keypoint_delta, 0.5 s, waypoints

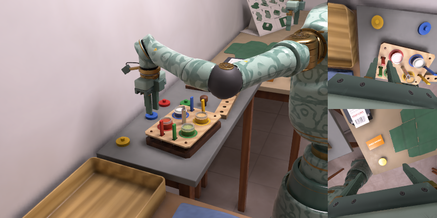R 602 481 1704, 0 100 0, 57 -1 82, 110. L -69 554 1042, -1 100 0, 57 0 82, 26. Base. Camera 705, -3 47 88, 100 5 0

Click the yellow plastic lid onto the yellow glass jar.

R499500500 L386594525498500501498500501 B500500500
